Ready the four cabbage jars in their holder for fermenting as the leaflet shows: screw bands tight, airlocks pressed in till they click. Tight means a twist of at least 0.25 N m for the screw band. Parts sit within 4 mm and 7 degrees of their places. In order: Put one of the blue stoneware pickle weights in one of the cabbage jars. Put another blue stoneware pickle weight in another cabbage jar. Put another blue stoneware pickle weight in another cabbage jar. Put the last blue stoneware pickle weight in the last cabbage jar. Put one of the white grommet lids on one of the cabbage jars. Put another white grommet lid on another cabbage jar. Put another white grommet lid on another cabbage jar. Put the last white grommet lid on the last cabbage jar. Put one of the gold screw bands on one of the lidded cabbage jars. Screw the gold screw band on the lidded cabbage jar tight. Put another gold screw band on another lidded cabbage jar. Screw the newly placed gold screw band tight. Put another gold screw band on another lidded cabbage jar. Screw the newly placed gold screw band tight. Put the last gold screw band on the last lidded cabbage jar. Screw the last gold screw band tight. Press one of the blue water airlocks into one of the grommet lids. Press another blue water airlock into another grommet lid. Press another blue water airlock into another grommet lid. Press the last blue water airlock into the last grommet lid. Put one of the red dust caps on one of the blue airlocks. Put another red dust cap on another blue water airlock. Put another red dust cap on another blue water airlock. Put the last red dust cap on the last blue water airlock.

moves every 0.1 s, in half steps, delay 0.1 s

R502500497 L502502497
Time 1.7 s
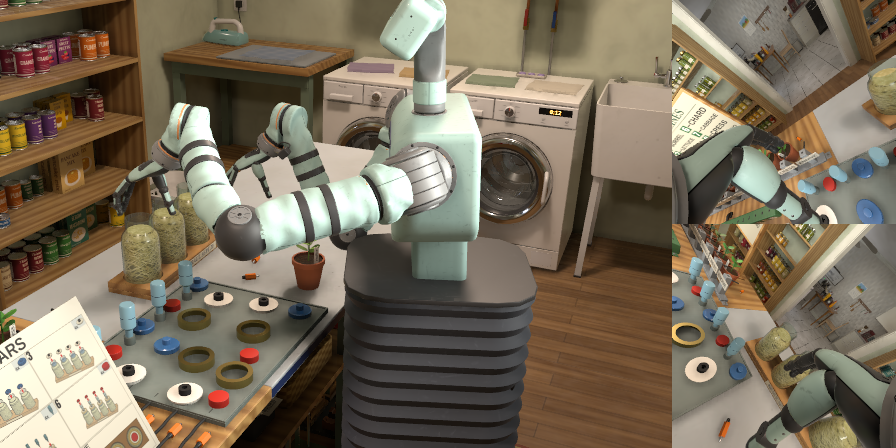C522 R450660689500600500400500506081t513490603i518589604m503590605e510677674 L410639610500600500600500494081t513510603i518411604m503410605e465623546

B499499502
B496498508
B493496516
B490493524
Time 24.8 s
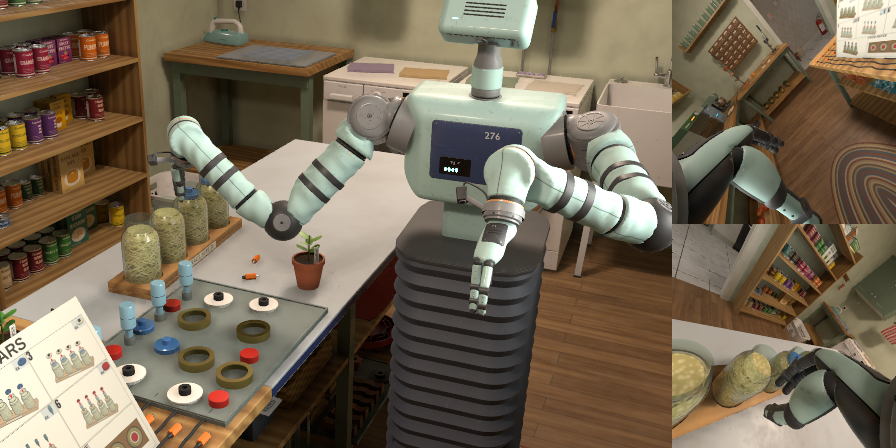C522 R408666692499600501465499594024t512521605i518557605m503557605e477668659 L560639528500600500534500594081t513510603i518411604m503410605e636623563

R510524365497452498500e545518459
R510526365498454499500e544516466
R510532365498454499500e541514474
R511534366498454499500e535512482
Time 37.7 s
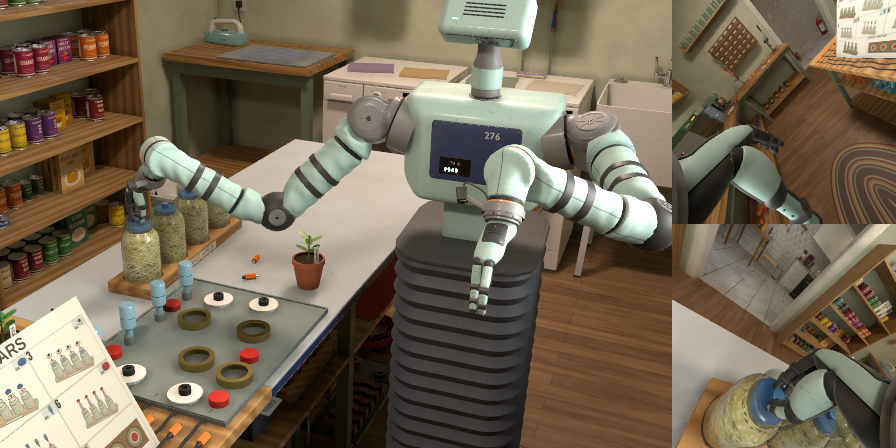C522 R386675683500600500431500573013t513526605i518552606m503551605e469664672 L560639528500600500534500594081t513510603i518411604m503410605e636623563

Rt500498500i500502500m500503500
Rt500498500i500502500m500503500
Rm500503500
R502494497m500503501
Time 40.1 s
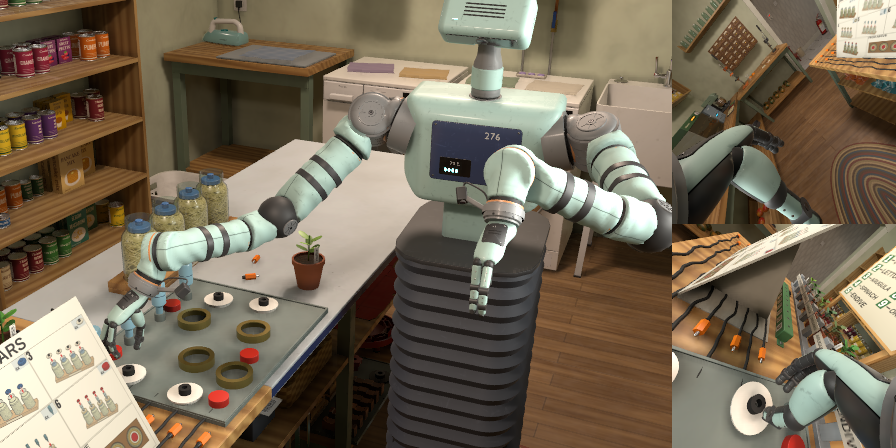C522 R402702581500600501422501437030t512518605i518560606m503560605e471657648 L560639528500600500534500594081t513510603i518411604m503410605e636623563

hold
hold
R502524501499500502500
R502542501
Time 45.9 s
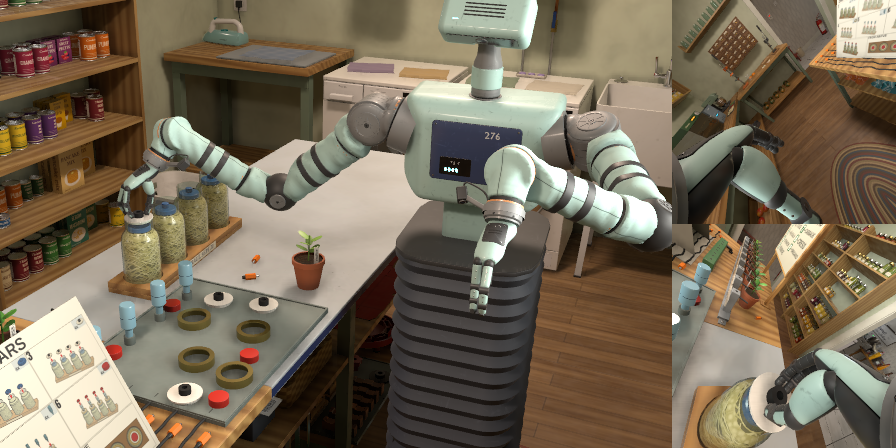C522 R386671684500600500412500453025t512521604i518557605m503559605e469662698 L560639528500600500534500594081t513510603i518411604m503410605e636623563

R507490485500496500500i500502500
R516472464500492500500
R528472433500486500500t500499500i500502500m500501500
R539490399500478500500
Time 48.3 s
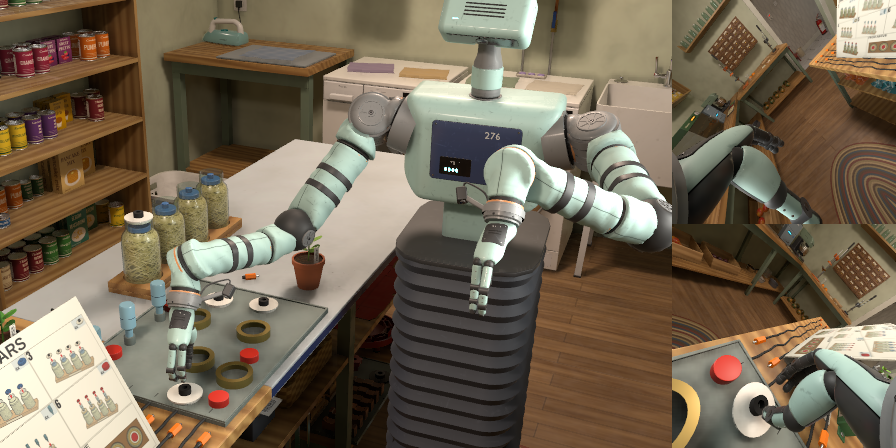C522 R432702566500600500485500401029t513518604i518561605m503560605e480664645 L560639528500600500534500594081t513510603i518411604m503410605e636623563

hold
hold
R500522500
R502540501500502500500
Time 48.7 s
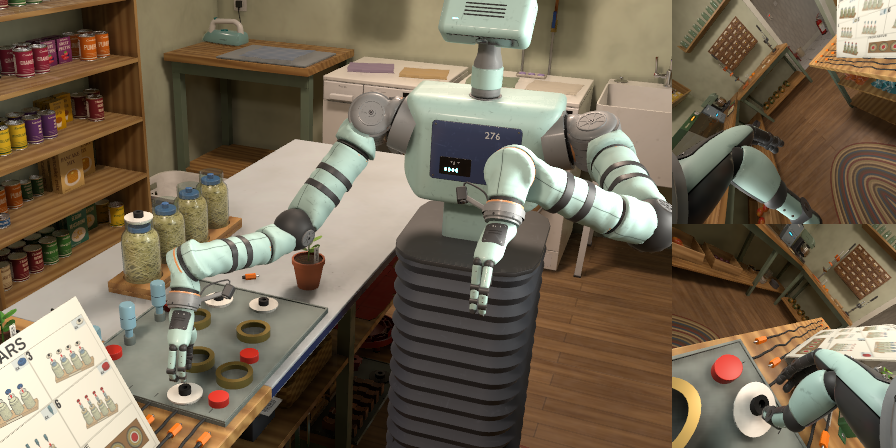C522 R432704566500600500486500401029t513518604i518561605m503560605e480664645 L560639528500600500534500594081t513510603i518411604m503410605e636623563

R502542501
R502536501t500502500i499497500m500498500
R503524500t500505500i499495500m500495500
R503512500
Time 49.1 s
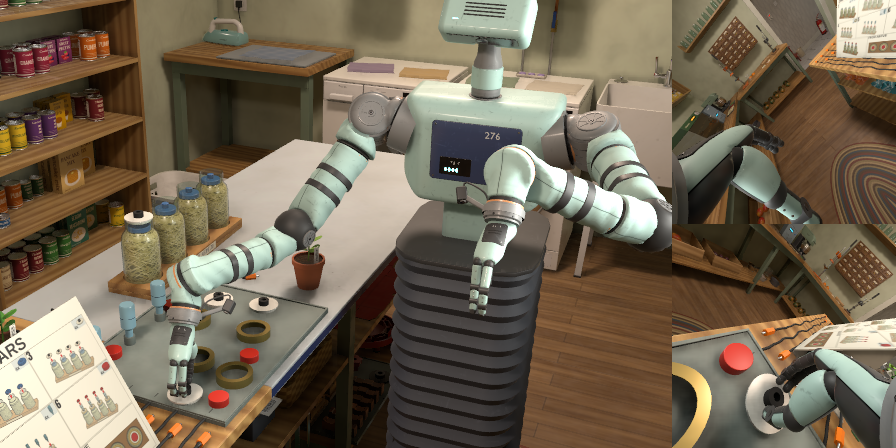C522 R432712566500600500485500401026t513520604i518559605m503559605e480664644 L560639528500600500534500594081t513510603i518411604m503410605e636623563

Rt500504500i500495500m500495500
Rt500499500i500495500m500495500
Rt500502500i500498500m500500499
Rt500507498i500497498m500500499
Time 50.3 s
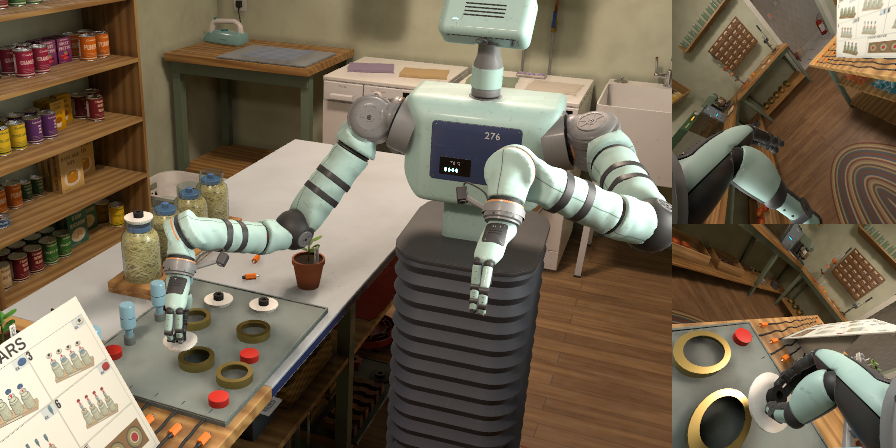C522 R425693595500600499488499401017t513524604i517554605m503553605e478671664 L560639528500600500534500594081t513510603i518411604m503410605e636623563

R472448623e476494575
R472448626503496500500e476488575
R472450626503496500500e475482580
R471452625501496498500e474474584
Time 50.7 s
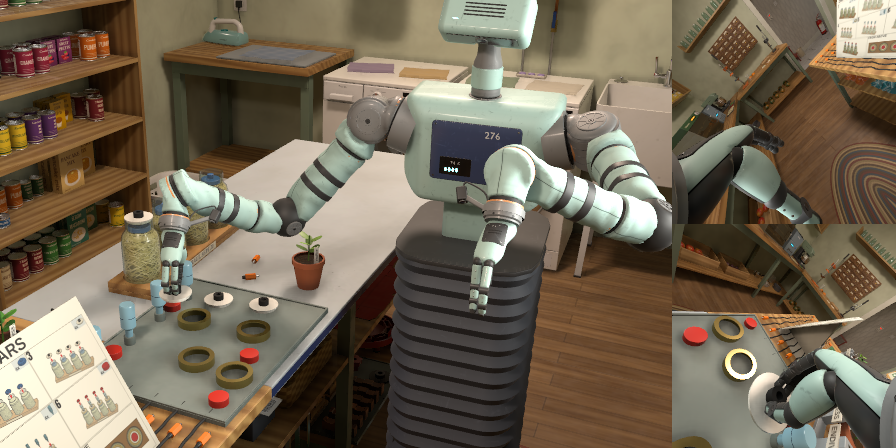C522 R418682622499600500491499400017t513524604i517554605m503553605e473669681 L560639528500600500534500594081t513510603i518411604m503410605e636623563

R471452625501496498500e474468584
R472454626501494498500e478462582
R472456626e482458580
R471458627501496498500e485454577
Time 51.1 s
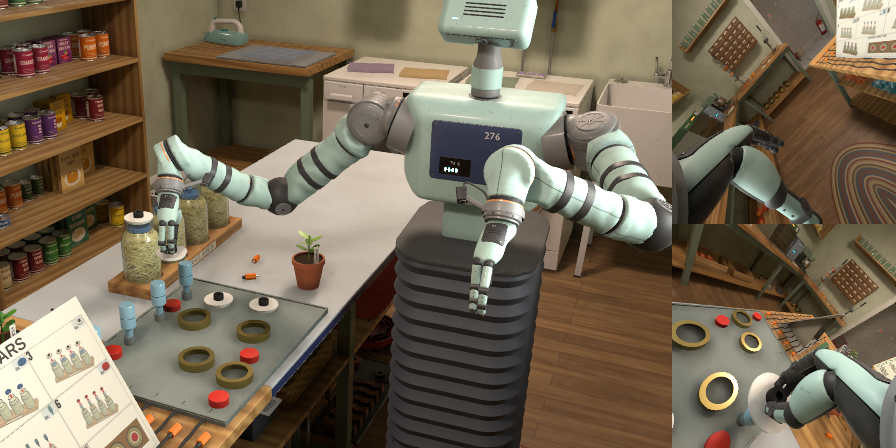C522 R412672650500600499494499400017t513524604i517554605m503553605e469661700 L560639528500600500534500594081t513510603i518411604m503410605e636623563

R471458627502496501500e487450571
R470460629502496501500e489446565
R471466630501496498500e490444558
R471472630501496498500e489442550
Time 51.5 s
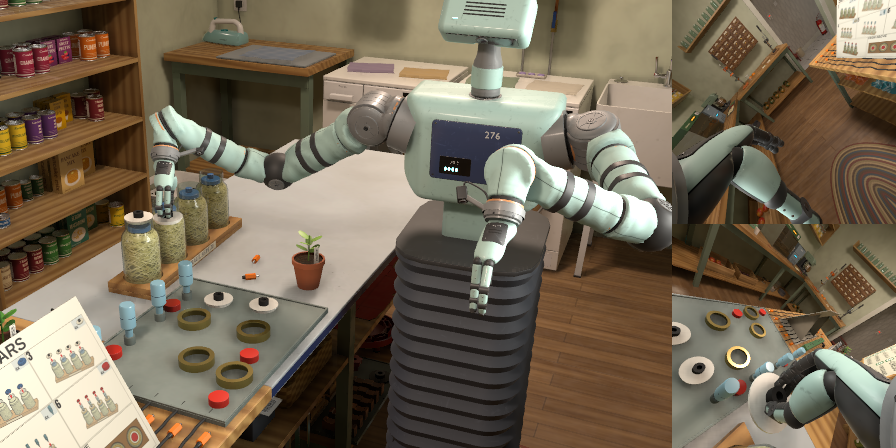C522 R405663678500600499497499400017t513524604i517554605m503553605e466650714 L560639528500600500534500594081t513510603i518411604m503410605e637623563

R470476629502496501500e486440540
R470490629502496501500
R473506621502496501500e481436524
R480530586e485458509
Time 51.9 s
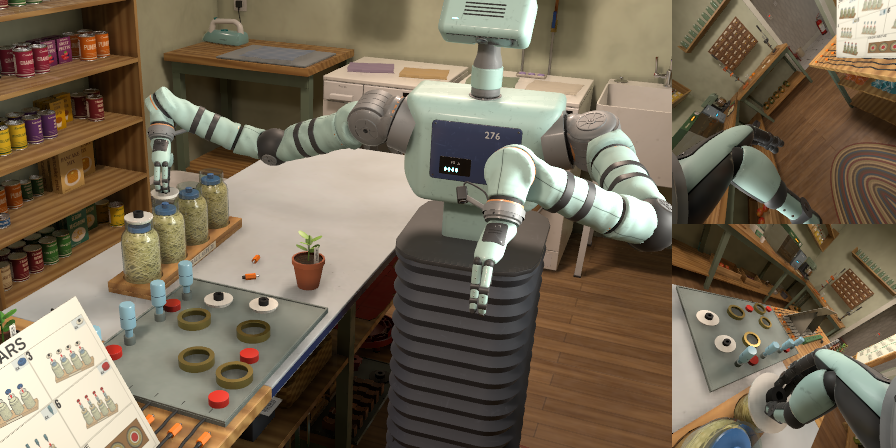C522 R397661706500600498500498400017t513524604i517554605m503553605e463637721 L560639528500600500534500594081t513510603i518411604m503410605e637623563

R490546548504498501500
R498532519
R500512503
Rt500508498i500495498
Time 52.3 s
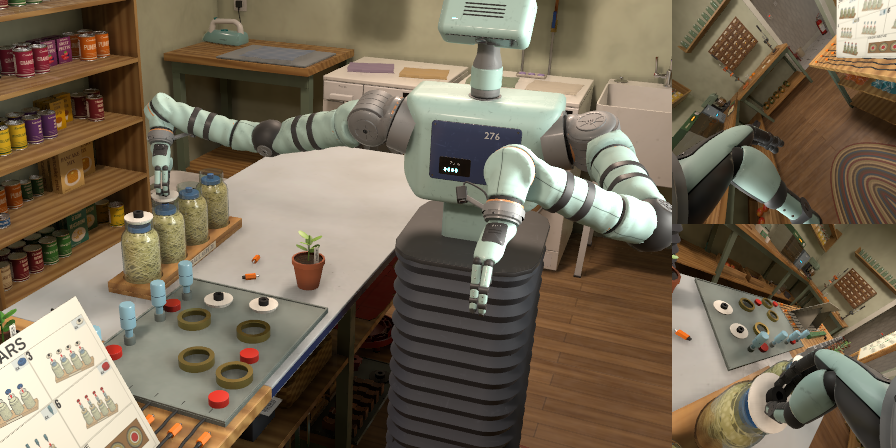C522 R396668712500600500501500400017t513524604i517554605m503553605e462635720 L560639528500600500534500594081t513510603i518411604m503410605e637624563

Rt500507499i500496499m501498499
hold
R500502500
R500504500m500498499
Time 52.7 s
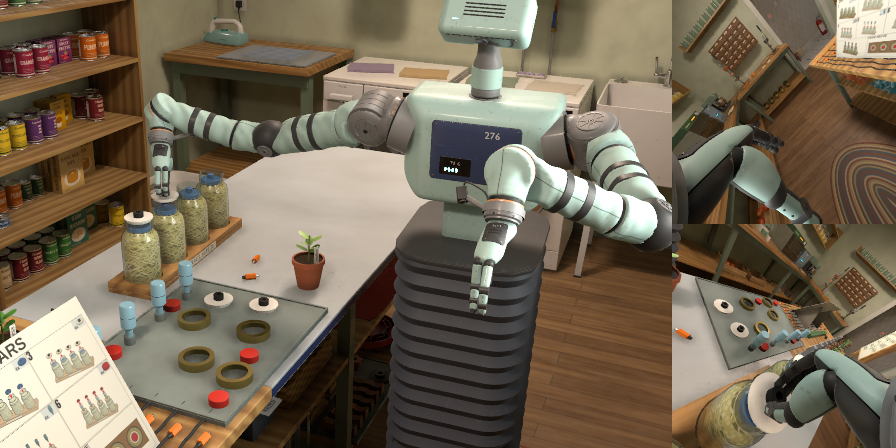C522 R396668713500600500501500400017t513524605i517554605m504553605e462635720 L560639528500600500534500594081t513510603i518411604m503410605e637624563

R501508498
R504510498
R502512497
R501512498t500505499i500496499m500498499
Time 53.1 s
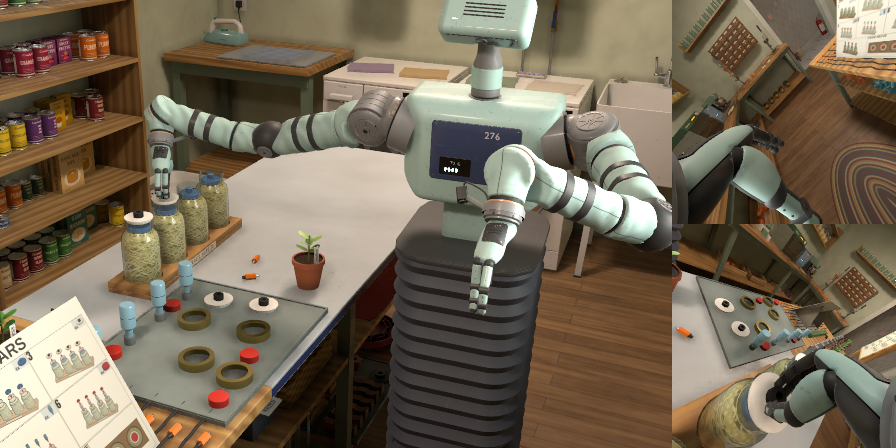C522 R396670713500600500501500400017t513524605i517554605m504553605e462636720 L560639528500600500534500594081t513510603i518411604m503410605e637624563

R501508498t500502500i500499500m500499500
Rt500499500i500501500m500501500
Rt500499500i500502500m500502500
Rt500498500i500502500m500502500
Rt500498500i500503500m500503500
Rt500496500i500504500m500504500
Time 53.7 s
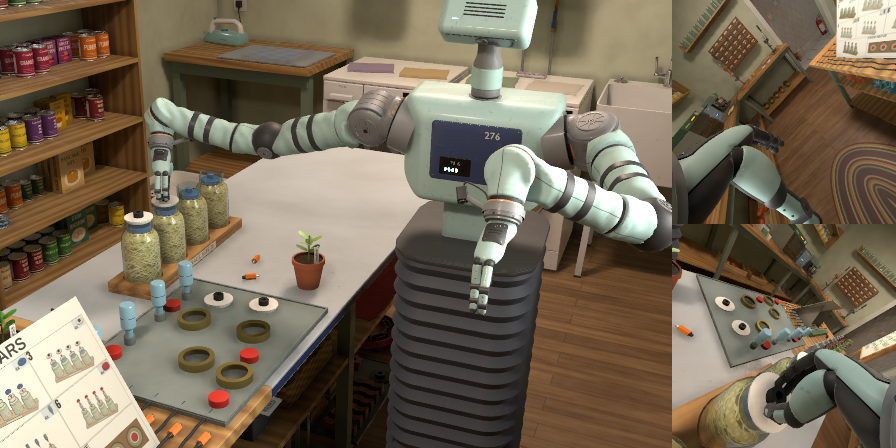C522 R396671713500600500501500400022t513522605i518556606m503555605e462636719 L560639528500600500534500594081t513510603i518411604m503410605e636624563

Rt500496500i500505500
Ri500503500
R501496498t500499500i500501500
R502466497500502500500
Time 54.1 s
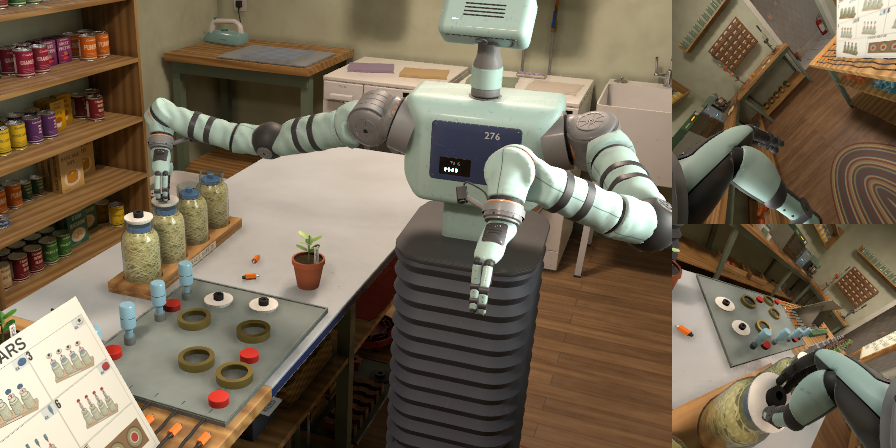C522 R396671713500600500501500400029t512518605i518560606m503559605e462636719 L560639528500600500534500594081t513510603i518411604m503410605e636624563

R506432492500506500500t500499500i500501500m500501500
R514404483500520500500m500502500
R524394470500534500500t500500499
R535414456500548500500e539516541
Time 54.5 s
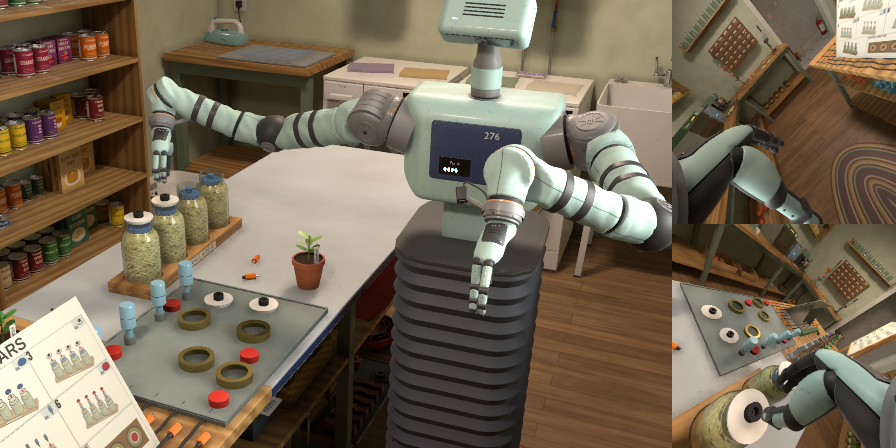C522 R398651709500600501486501401030t512518605i518561606m503560605e466633727 L560639528500600500534500594081t513510603i518411604m503410605e637623563

R539442447497556500500i500499500
R539468444497560500500
R538488446498562499500t500500501
R539504447498562499500e537536514
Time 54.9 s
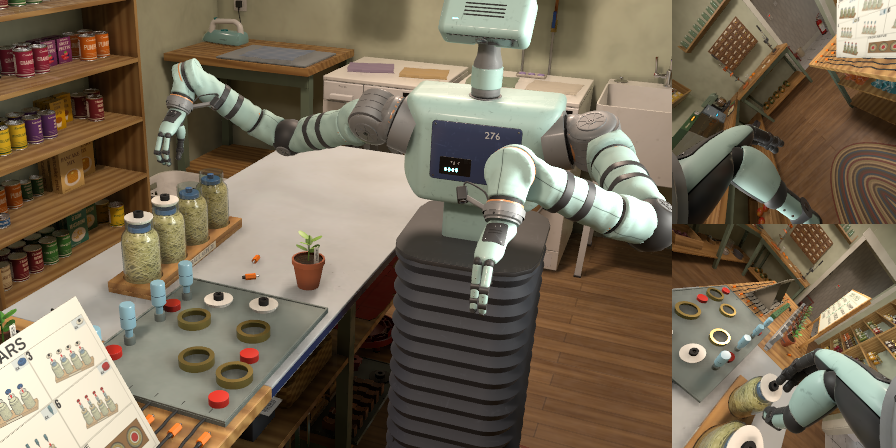C522 R406643698500600502445501417030t512518604i518560606m503561605e475640734 L560639528500600500534500594081t513510603i518411604m503410605e636623563

R541514445497560500500
R539522444497560500500
R539530444498560499500e523514510
R539538444498560499500e513510506
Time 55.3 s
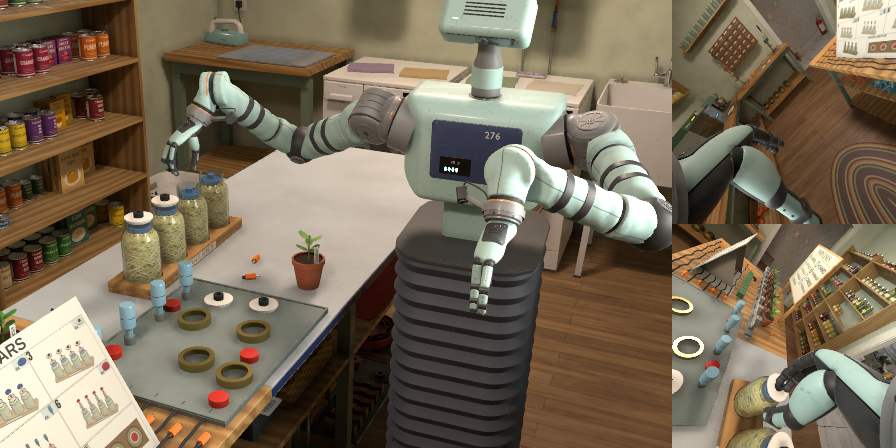C522 R415647686500600501413501450030t512518605i518560606m503561605e481645736 L560639528500600500534500594081t513510603i518411604m503410605e636623563

R539546447498560499500e506502505
R539554447500560500500e496494502
R539560444499560502500e482488491
R539572444498562499500e468488480
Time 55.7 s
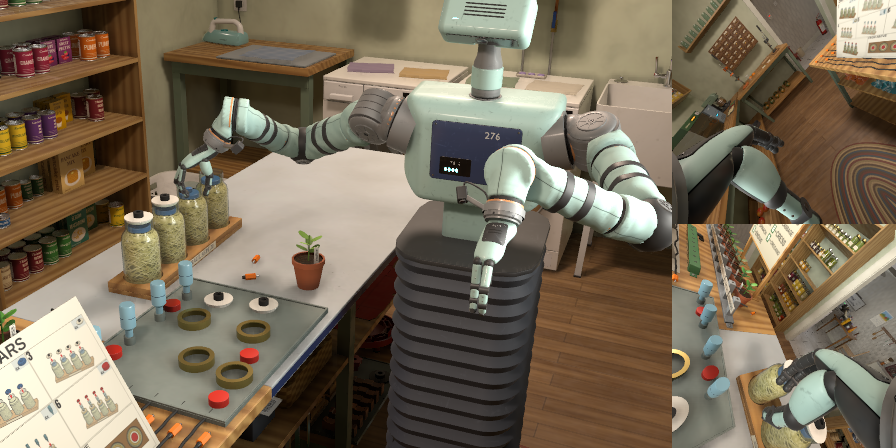C522 R423659675500600501400500494030t512518605i518560606m503561605e480644736 L560639528500600500534500594081t513510603i518411604m503410605e636623563

R538582446498560499500e458490469
R537594447497558500500e458502457
R536608452500556500500e464522446
R529616460500546500500
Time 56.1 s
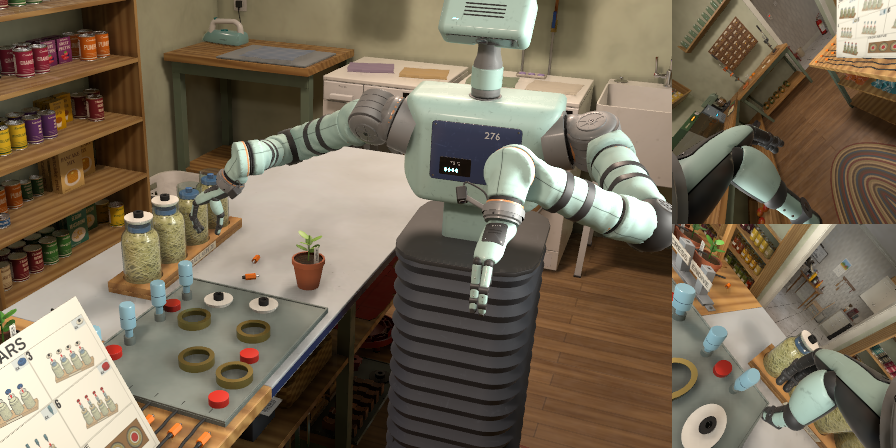C522 R431680664501600501408500538030t512518605i518560606m503561605e471645726 L560639528500600500534500594081t513510603i518411604m503410605e636623563

R522616469498532499500
R515598481498518499500
R509572492497508500500
R504540498
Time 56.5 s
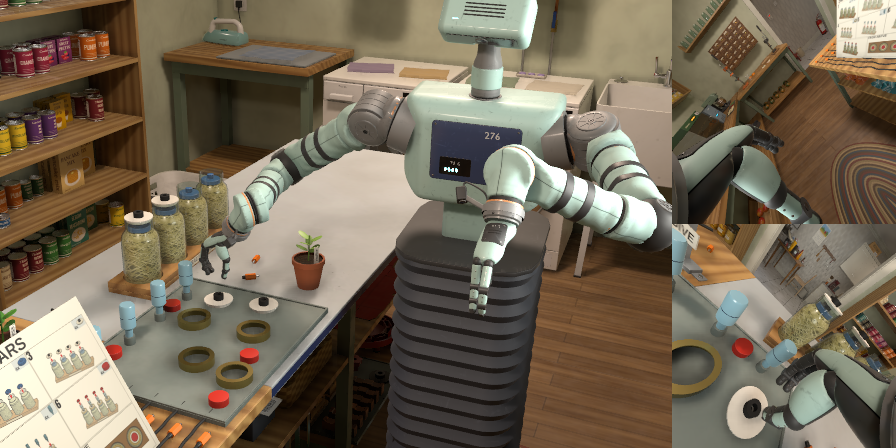C522 R434701660501600501415500553030t512518605i518560606m503561605e473655719 L560639528500600500534500594081t513510603i518411604m503410605e636623563

R503514500500500500500
hold
hold
R503520500499500502500
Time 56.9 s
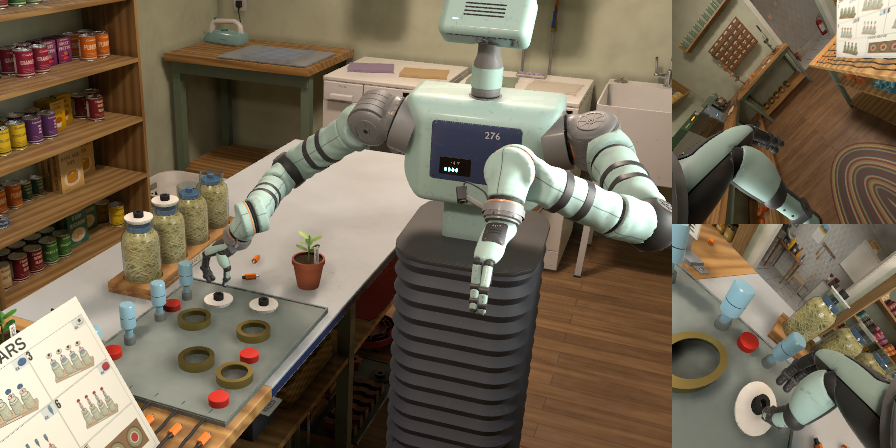C522 R434703660501600501415500553030t512518605i518560606m503561605e473655719 L560639528500600500534500594081t513510603i518411604m503410605e636623563

R503540502
R503542502
R503534500t500504500i500496500m500498501
R501522498t500507500i500494500m500496501
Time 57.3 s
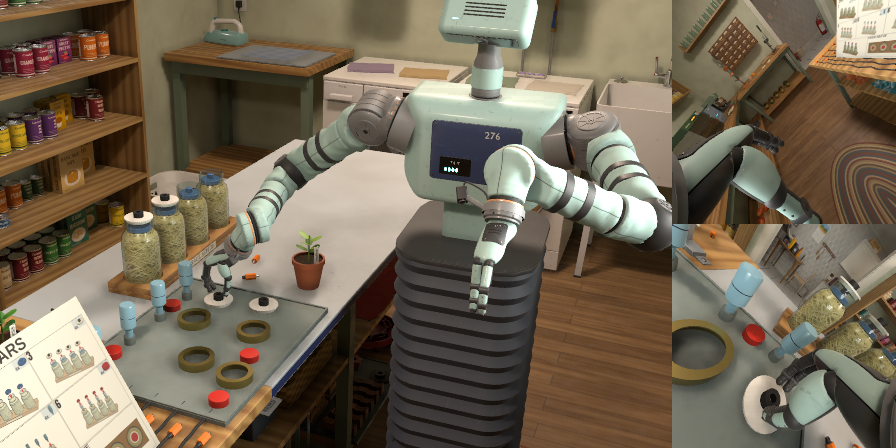C522 R435710660500600500415500553029t513519605i518560606m503560605e475657719 L560639528500600500534500594081t513510603i518411604m503410605e636623563

R501512498i500494500m500495500
Rt500506500i500494500m500494500
Rt500502499i500498499m500499499
Rt501506498i500496498m500499499
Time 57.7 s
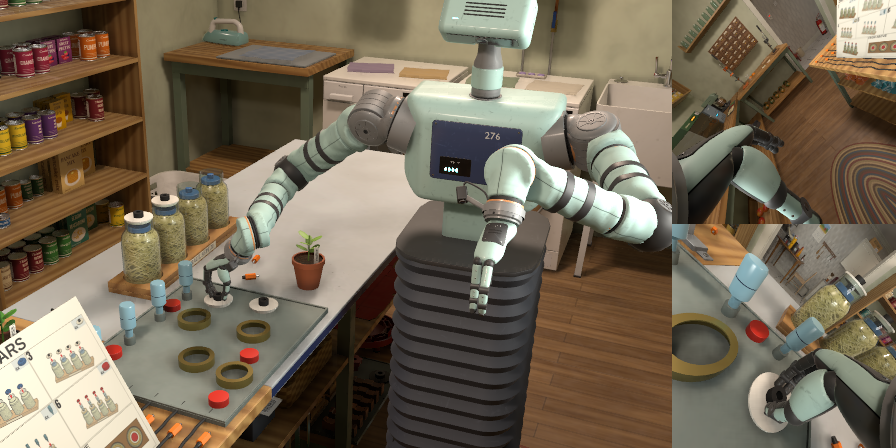C522 R435712660500600500415500553019t512523605i518555606m503555606e475657719 L560639528500600500534500594081t513510603i518411604m503410605e636623563

Rt501510497i500494498m500499499
R503496500t501512497i500492498m500497499
R502466507500502500500e496486512
R498434522500506500500
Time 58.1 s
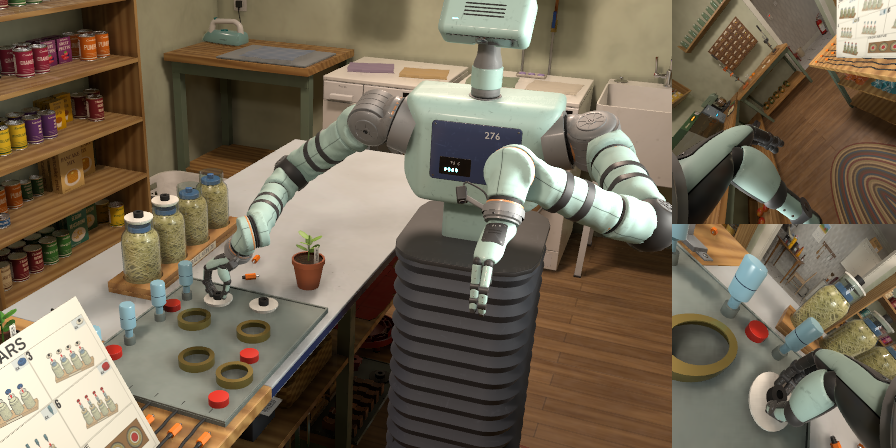C522 R435709661500600500415500553017t512525604i518555605m503555605e474656720 L560639528500600500534500594081t513510603i518411604m503410605e636623563

R492418549500512500500
R488412580500520500500
R486416598500524500500
R483424609503526500500
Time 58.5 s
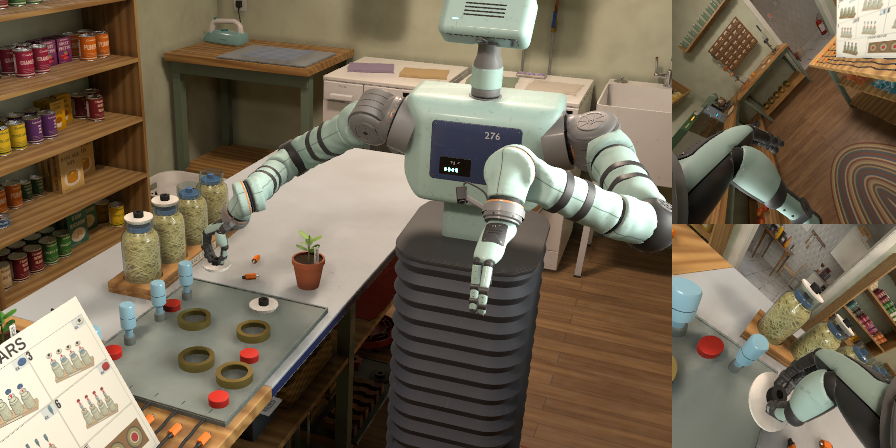C522 R432690676500600499423501564017t512525604i519555605m503555605e477647731 L560639528500600500534500594081t513510603i518411604m503410605e636623563

R482430613503528500500
R481434615503530500500
R481440618502530501500
R481444620502530501500e543468542
